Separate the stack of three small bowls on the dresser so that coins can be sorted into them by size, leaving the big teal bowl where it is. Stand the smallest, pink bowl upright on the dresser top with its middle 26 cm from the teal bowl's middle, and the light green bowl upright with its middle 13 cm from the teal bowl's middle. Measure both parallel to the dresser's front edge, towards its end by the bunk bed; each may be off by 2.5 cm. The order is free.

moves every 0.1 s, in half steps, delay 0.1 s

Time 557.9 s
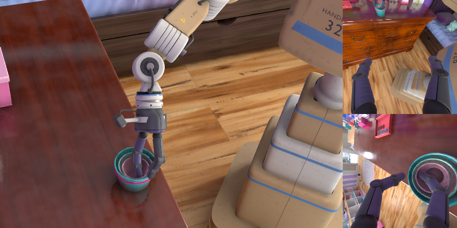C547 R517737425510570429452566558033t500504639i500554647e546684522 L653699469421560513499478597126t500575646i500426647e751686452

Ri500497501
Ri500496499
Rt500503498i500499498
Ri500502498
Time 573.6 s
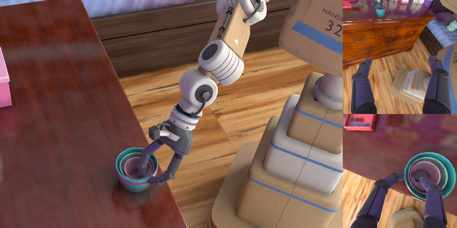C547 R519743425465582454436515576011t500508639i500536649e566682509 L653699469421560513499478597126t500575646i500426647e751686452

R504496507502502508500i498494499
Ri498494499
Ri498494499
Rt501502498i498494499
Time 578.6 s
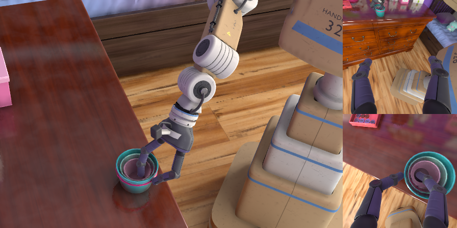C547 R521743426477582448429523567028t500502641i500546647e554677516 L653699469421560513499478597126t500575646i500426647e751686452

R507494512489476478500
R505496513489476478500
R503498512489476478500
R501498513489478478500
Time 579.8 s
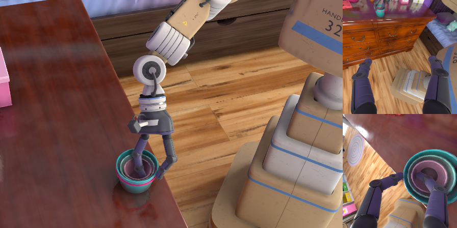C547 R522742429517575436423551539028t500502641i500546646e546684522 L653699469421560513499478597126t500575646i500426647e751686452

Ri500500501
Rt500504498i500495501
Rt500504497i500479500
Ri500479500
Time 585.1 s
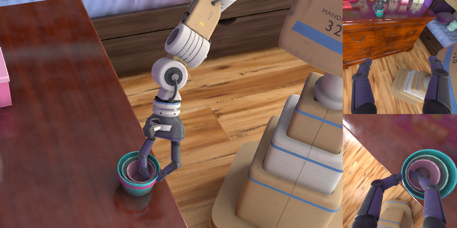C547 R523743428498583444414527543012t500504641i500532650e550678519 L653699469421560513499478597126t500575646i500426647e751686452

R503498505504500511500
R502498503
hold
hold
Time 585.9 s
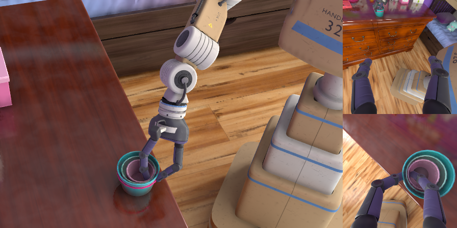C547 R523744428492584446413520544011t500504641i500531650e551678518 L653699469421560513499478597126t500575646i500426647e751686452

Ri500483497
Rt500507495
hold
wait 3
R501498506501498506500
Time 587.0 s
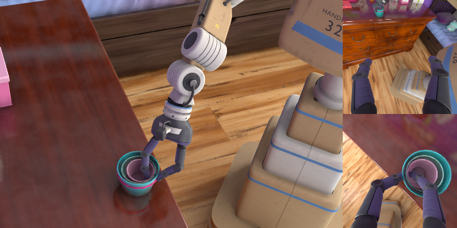C547 R523744429483585450411508544008t500504641i500529650e553676517 L653699469421560513499478597126t500575646i500426647e751686452

R501498509505500516500i500486497
R501500509505500516500
R501500509506500515500e517512485
R502498508506500515500i500486497
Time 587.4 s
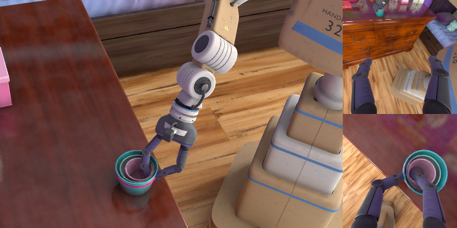C547 R522744430473585454411495544006t500506640i500528650e556675516 L653699469421560513499478597126t500575646i500426647e751686452

R501498509508500516500
R501498509508500516500
R501498509506500515500
R500498507505500516500
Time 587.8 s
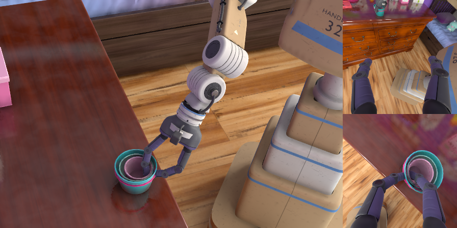C547 R522745431463583459412482544004t500506639i500527650e559675513 L653699469421560513499478597126t500575646i500426647e751686452

R501498509506500515500
hold
hold
hold
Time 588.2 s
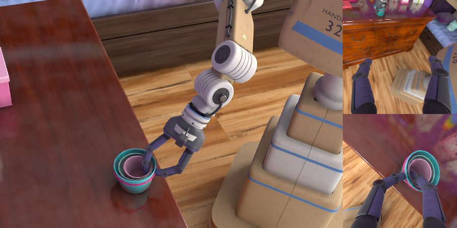C547 R522745431457582461413475543004t500507639i500527650e561675512 L653699469421560513499478597126t500575646i500426647e751686452

R500498504498500501500
Rt500504498
R500498504500500504500
R503500505502500511500
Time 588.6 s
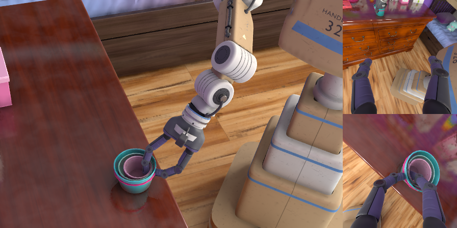C547 R522745431456581461414474543004t500507639i500527650e561675512 L653699469421560513499478597126t500575646i500426647e751686452

R505502504503500517500
R503502505503500517500i499488497
R505502504503500517500i499488497e518520487
R503500505503500517500t500503498i499488497
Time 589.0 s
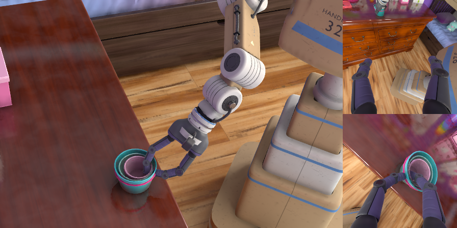C547 R522746431446576463418463543003t500507639i500527650e564677510 L653699469421560513499478597126t500575646i500426647e751686452

R502502503503500517500i499488497
R504502502502500520500i499488497
R503500505502500520500i499488497e520526486
R503500505503500517500i499488497
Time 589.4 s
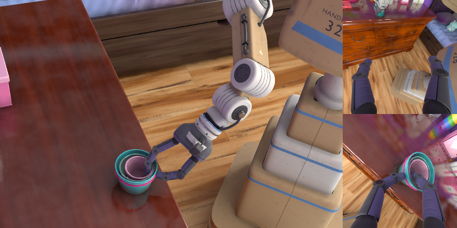C547 R522747431437569464423451541004t500506640i500526650e568680508 L653699469421560513499478597126t500575646i500426647e751686452

R501502506503500517500t500505497i499489497
R503500505502500520500i499489497
R503500505502502515500i499489497
Ri499489497
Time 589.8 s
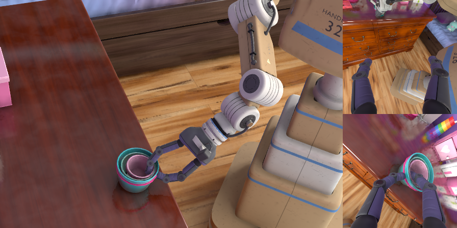C547 R523747431429561466430441541004t500506640i500527650e572684506 L653699469421560513499478597126t500575646i500426647e751686452

Ri499489497
Ri499488497
Ri499488497
Rt500487508i500499500
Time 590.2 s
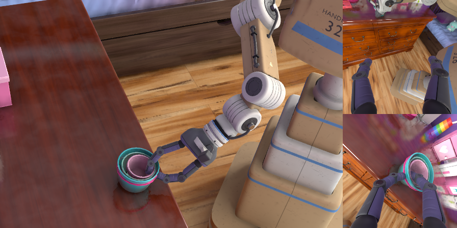C547 R523747431429561466430441541004t500506640i500527650e573684506 L653699469421560513499478597126t500575646i500426647e751686452

Rt500477511i500499500
Rt500480509i500501500
Rt500488502i500501500
R500498504t500496500
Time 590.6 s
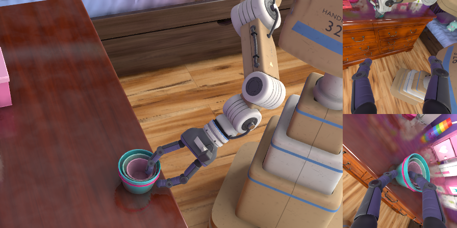C547 R523747431428561466430441541025t500485650i500527650e573684506 L653699469421560513499478597126t500575646i500426647e751686452

Rt500501499
Rt500505498
Rt500506498
Rt500505498
hold
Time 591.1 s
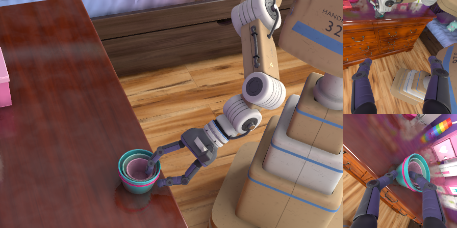C547 R523747431428561466430441541021t500490647i500527650e573684505 L653699469421560513499478597126t500575646i500426647e751686452

Rt500502499
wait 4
R497496507
hold
hold
hold
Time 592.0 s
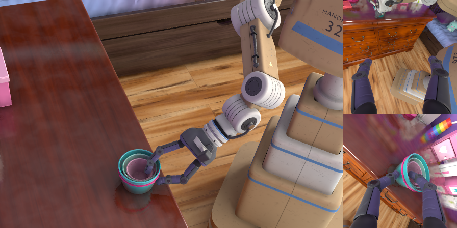C547 R522747431428561466430441541019t500491647i500527650e572684506 L653699469421560513499478597126t500575646i500426647e751686452

R500490504495500487500e477494509
R502480503489500474500
R499478503489500469500
R498480501488500468500
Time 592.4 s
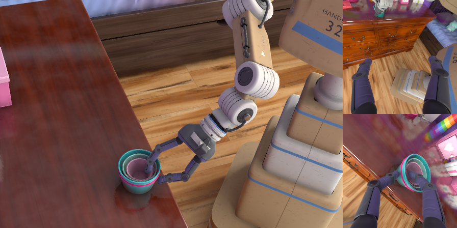C547 R523744431438569462423454544019t500491646i500527650e565679509 L653699469421560513499478597126t500575646i500426647e751686452

R500482500488500468500
R501480502489500469500
R499482503489500469500
R497484502488502468500
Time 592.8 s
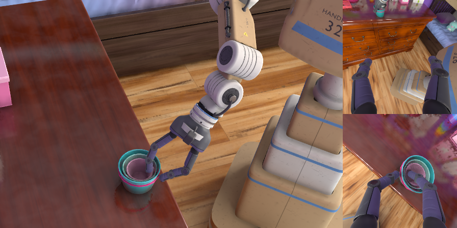C547 R523741430455578456415478547019t500491646i500527650e557676514 L653699469421560513499477597126t500575646i500426647e751686452

R497484502488502468500
R497484502488500468500
R497486502486500469500
R496488505487500470500
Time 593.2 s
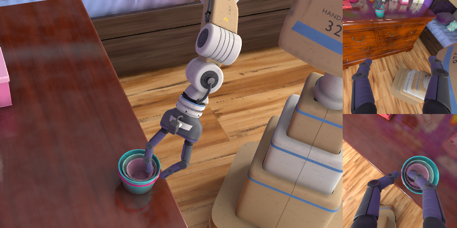C547 R523739429474582449413503549019t500491646i500527650e551675519 L653699469421560513499478597126t500575646i500426647e751686452

R496488505489500469500
R495488503488500468500
R495490503488500468500
R493492504489500469500
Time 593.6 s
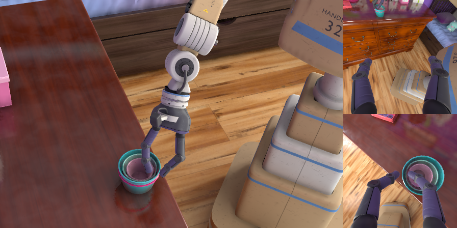C547 R522737429493581442417527548019t500491646i500527650e547677522 L653699469421560513499478597126t500575646i500426647e751686452

R494494506489502469500
R496494505487502470500
R494496506487500470500
R491496505486500469500
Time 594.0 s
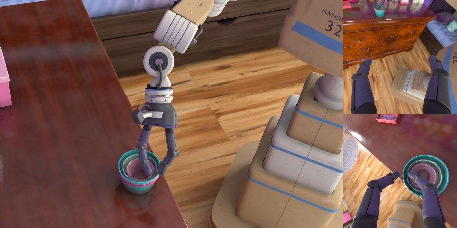C547 R520736429511576435426550546019t500491646i500527650e548681521 L653699469421560513499478597126t500575646i500426647e751686452

R493498504486502469500
R496500505488500472500
R500500507492500484500
hold
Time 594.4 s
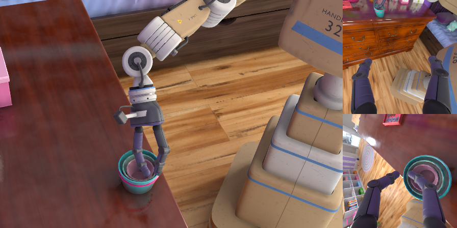C547 R519736429525567430438566542019t500491646i500527650e548687520 L653699469421560513499478597126t500575646i500426647e751686452

R504498507499500498500
hold
hold
R505496504
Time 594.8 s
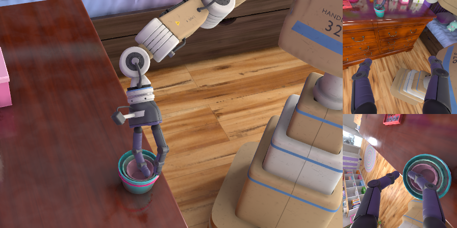C547 R519736429525567430438567541019t500491646i500527650e548688520 L653699469421560513499478597126t500575646i500426647e751686452

hold
Ri500515497
hold
Ri500513497
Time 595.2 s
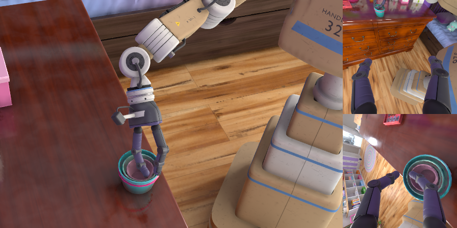C547 R519736429525567430438567541028t500491646i500536648e548688520 L653699469421560513499478597126t500575646i500426647e751686452

hold
hold
hold
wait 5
Rt500511494
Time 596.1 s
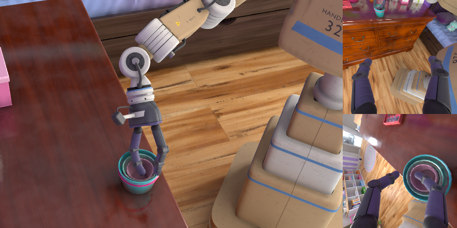C547 R519736429525567430438567541035t500491646i500542647e548688520 L653699469421560513499478597126t500575646i500426647e751686452

Rt500512493
hold
hold
hold
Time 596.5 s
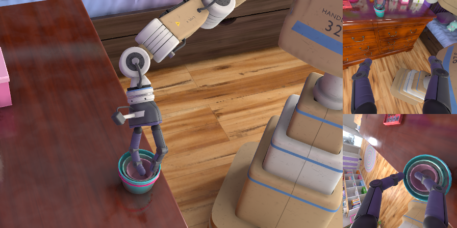C547 R519736429525567430438567541023t500503640i500542647e548688520 L653699469421560513499478597126t500575646i500426647e751686452

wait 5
R510504506498498501500
R516508504496498500500e489500509
R514510503e488502512
R511508503e492504507
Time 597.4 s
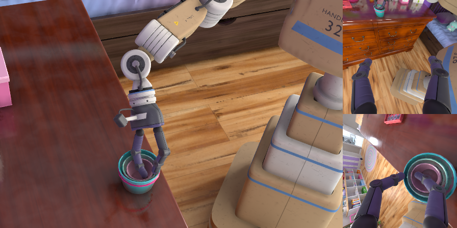C547 R520738428526565429438567540023t500503640i500542647e546688521 L653699469421560513499478597126t500575646i500426647e751686452

R509508504
R506508506
R504512507i500501500
R504516507
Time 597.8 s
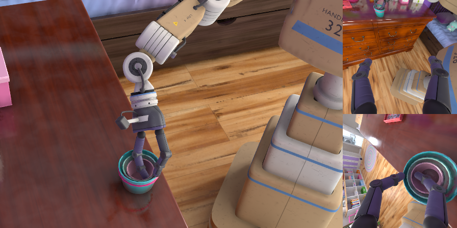C547 R521739428525566429437567540022t500503640i500542647e545688522 L653699469421560513499478597126t500575646i500426647e751686452

Ri500503500
Rt500500501i500504499
R503514505t500499501
Rt500498502i500505499
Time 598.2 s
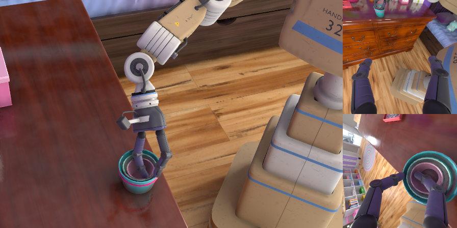C547 R521739428525567430436566540023t500503640i500542646e546688522 L653699469421560513499477597126t500575646i500426647e751686451

Ri500505499
R503514505497500495500t500498502
Ri500505499
hold
Rt500501499i500494500
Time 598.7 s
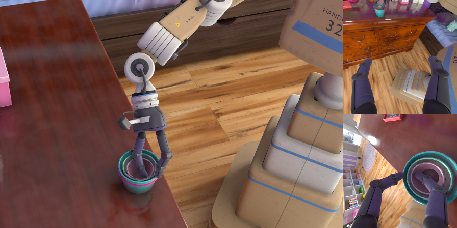C547 R521739428525567430435565540027t500500642i500544646e546688521 L653699469421560513499478597126t500575646i500426647e751686451

Rt500502498i500481501
R501512506t500503497
Rt500505495i500487500
Rt500509494
